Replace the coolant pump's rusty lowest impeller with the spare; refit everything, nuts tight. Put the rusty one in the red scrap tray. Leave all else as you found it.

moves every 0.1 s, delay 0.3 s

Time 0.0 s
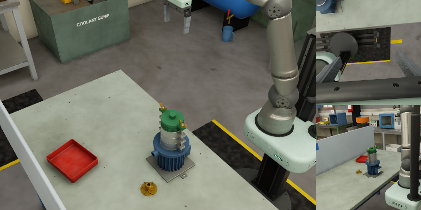C542 R519664548500600500440500580110e601625516

hold
B500496501
B500487502
B500474504
B500461506
B500451508
B500444509
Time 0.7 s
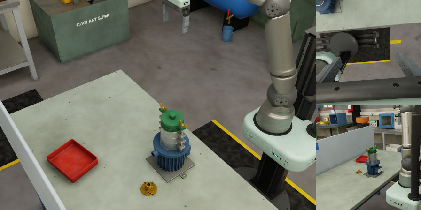C542 R516663551500600500439500580110e598625520

B499439509
B498437509
B498438510
B498443509
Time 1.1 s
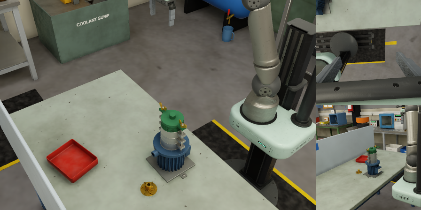C542 R500664567500600500437500578110e583625538

B498451508
B498460506
B498471505
B499483503
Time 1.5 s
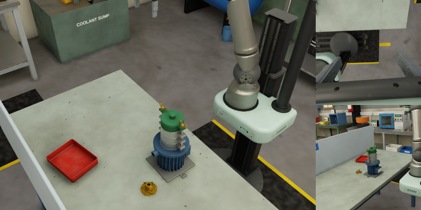C542 R484664584500600500435500576110e568625557

hold
hold
hold
hold
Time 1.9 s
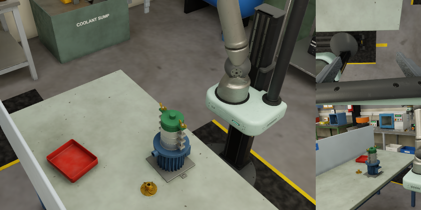C542 R478664590500600500435500576110e563625564

hold
hold
R501502494500505500500
R503504486500510500500
R506507477500512500500
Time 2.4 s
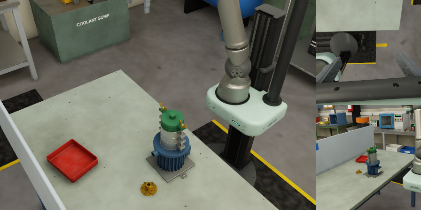C542 R479664590500600500435500576110e563625564

R508510470500514500500
R510513460500516500500
R511514452500517500460
R513516446500519500460
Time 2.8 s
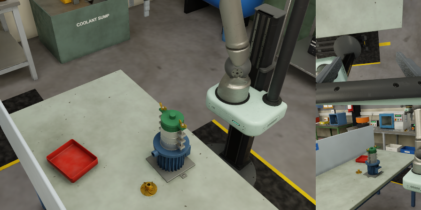C542 R480665584500600500444500583110e566624562

R513518444500520500460
R514518443499520500466
R514518443499521500500
R514518443500522500500
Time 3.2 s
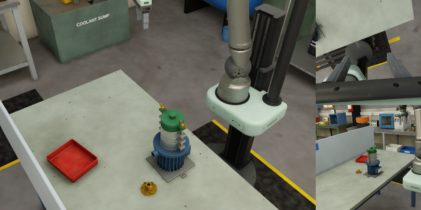C542 R485672564500600501468500595070e575622557

R513518442500523500500
R513518442499523500500
R514518443499522500500
R514518444499522500500
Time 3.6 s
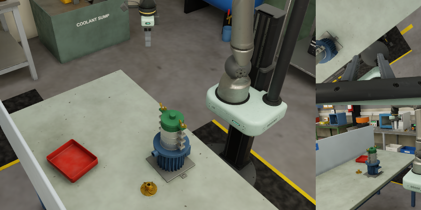C542 R492681536500600501503499600036e581622554

R513517445499522500500
R512516449500521500500
R511514454500521500500
R509512461499520500500
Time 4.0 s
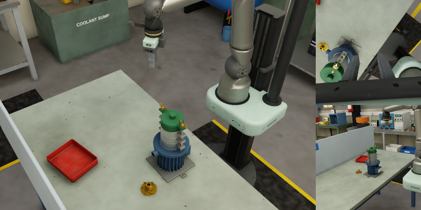C542 R497688514500600500533500595036e579622552

R508510467499518500500
R506508473499516500500
R505507479500515500500
R504505485500514500500
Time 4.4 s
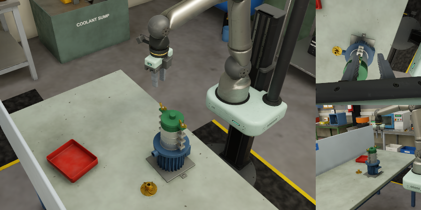C542 R503695492500600500563500578036e573623546

R502503490500511500500
R501501496500506500500
R500500499
R500500500
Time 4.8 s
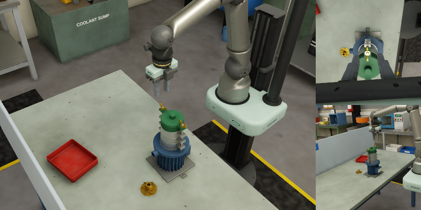C542 R505698483500600500578500562036e570624544

hold
R500501500
R502505498
R504510495
R504518496
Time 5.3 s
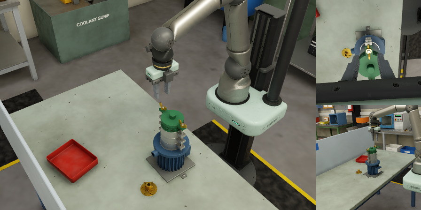C542 R505698482500600500580500560036e570624543

R502524498
R500524499
R500520500
R501514500
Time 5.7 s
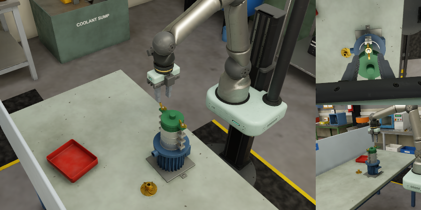C542 R506702481500600500580500560036e569624543

R500509500
R500505500
hold
hold
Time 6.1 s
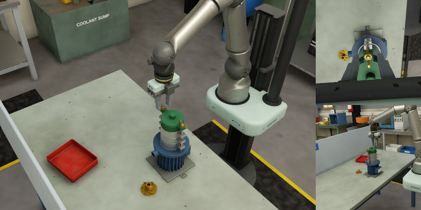C542 R506711481500600500580500560036e568625542

hold
R499502501
R499504501500499500464
R499504501
hold
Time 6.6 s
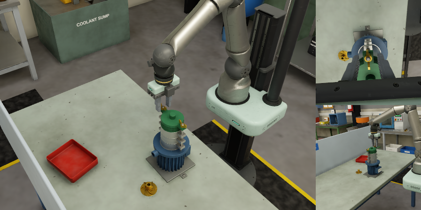C542 R507712481500600500580500560036e567625541

hold
R500501500500497500500
R500501500500479500500
R500501500500459500500
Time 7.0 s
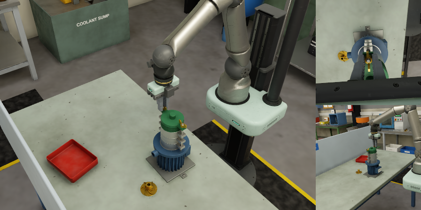C542 R506713481500600500580500560014e567625541

R500501500500449500500e496500505
R500501500500448500500
R500501500500448500500
R500501500500448500500
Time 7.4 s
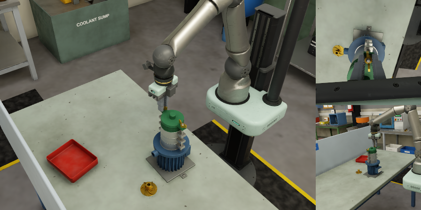C542 R506713481500600500557500582014e567625542

R500501500500448500500
R500501500500451500536
R500501500500469500500
hold
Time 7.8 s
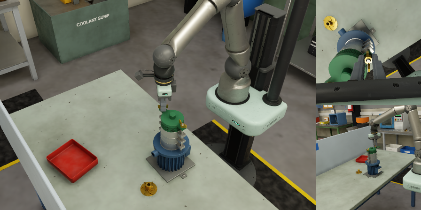C542 R506713481500600500473500596014e565625544

hold
R501500501
R505500506
R508499512
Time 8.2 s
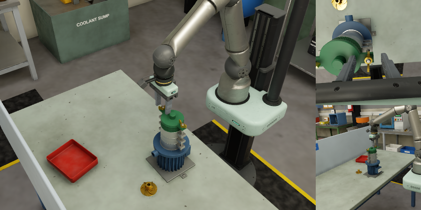C542 R506714481500600500440500580050e565625544

R503499518
R495500521
R489500519
R487500514
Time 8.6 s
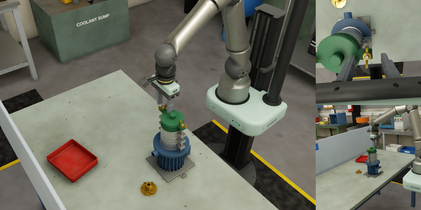C542 R508713485500600500440500580050e569624546

R482500507
R479500499
R481500490
R486500484500500500500
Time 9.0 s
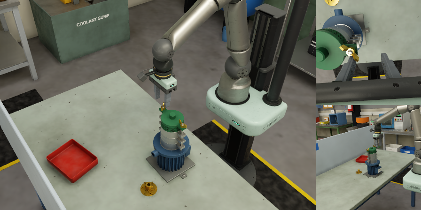C542 R505713491500600500440500580051e569624547

R494500481
R502500482
R511499487
R517500491
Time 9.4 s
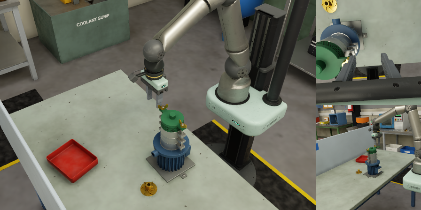C542 R497713488500600500440500580050e562626545

R521500500
R521500510
R515500516
R508499519
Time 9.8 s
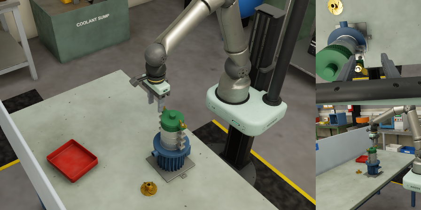C542 R501713483500600500440500580050e563626544

R497500518
R489500514
R482500507
R480500499
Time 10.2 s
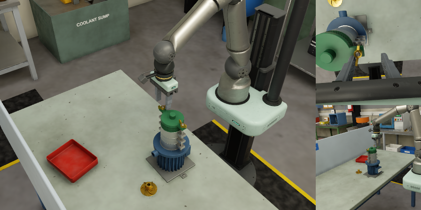C542 R507713489500600500440500580051e570624547

R481500491e479506498
R485500484
R492500481
R503500481
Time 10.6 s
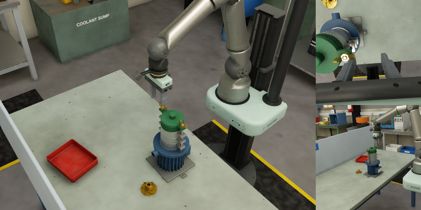C542 R500713491501600500440500580050e563625546

R511499487
R517500492
R520500501
R520500510
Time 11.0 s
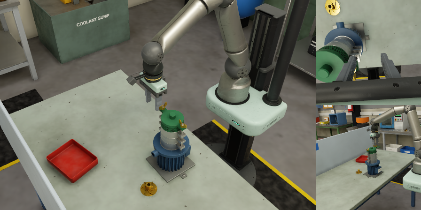C542 R497713485500600500440500580050e559627544

R515499516
R508499519
R498500517
R490500514
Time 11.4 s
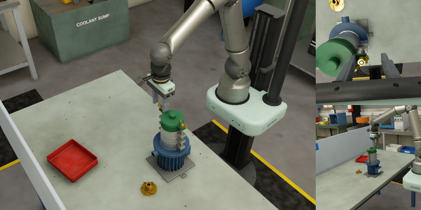C542 R505713484500600500440500580050e565625545

R482500508
R479500500
R481500491
R485500484
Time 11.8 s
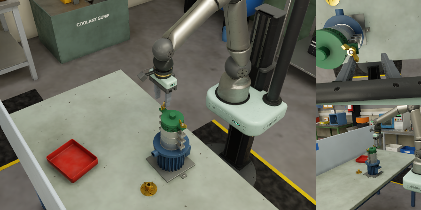C542 R505713491500600500440500580051e569624547

R493500481
R502500482
R511499487
R517499491
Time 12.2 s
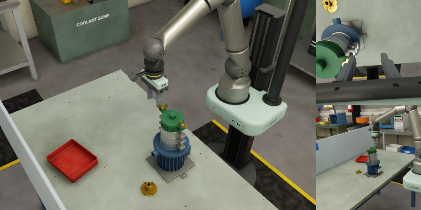C542 R497713488500600500440500580050e561626545

R521500500
R521500509
R515500516
R507499520
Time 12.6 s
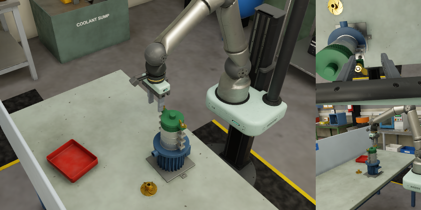C542 R500713483500600500440500580050e561626544

R497499518
R490500514
R483500507
R479500500
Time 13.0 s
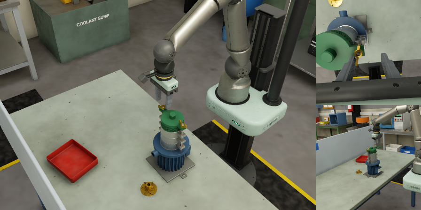C542 R507713488500600500440500580050e569624547

R480500491
R484500484
R493500481
R502500482
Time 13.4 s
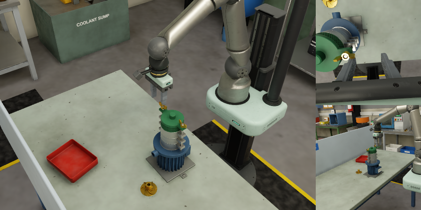C542 R501712491501600500440500580050e566625547

R511500486
R517500491
R520499500
R520499509
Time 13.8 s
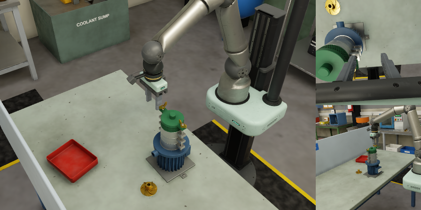C542 R497712485500600500440500580050e560627544

R515500516
R507500516
R501500503
R498500488
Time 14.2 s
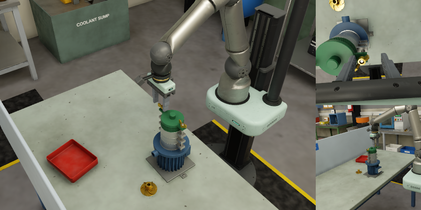C542 R506712485500600500440500580050e568624546

R498500482
R500500483
R500500490
hold
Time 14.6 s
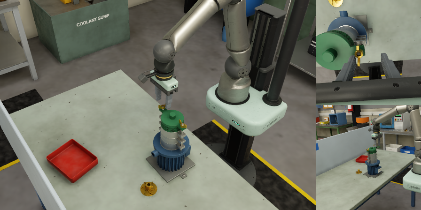C542 R506712485500600500440500580050e567625545

hold
hold
hold
R500500500500500500460
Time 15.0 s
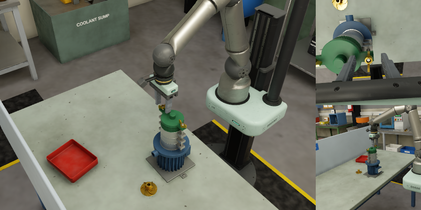C542 R506712481500600500440500580050e565625544

R500500500500500500460
R500500500500500500460
R500500500500500500480
hold
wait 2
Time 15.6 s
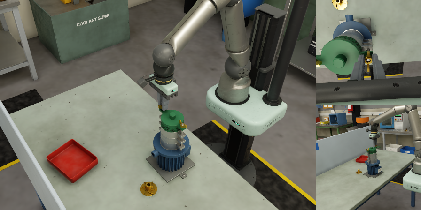C542 R506712481500600500440500580015e565625544

hold
R500498500
R500496500
R500495500
R500495500
R500496500
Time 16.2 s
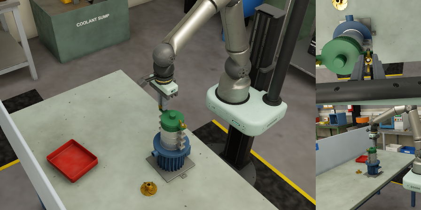C542 R506712481500600500440500580014e565625544

hold
hold
hold
R501493500
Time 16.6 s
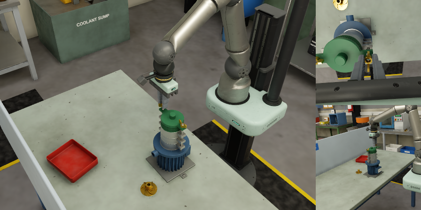C542 R506710481500600500440500580014e566625544

R501485499
R503479495
R506478489
R512480478
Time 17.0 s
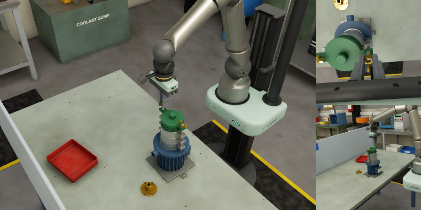C542 R506708481500600500440500580014e566625544

R519485466
R525494455e488506486
R529503448
R530512446
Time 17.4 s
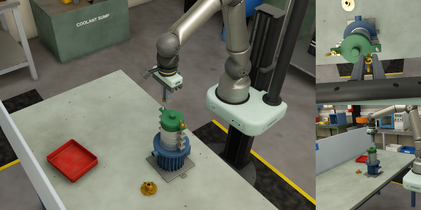C542 R510699474500600500440500580014e567625543

R530521446
R527530451
R524537457
R520544464
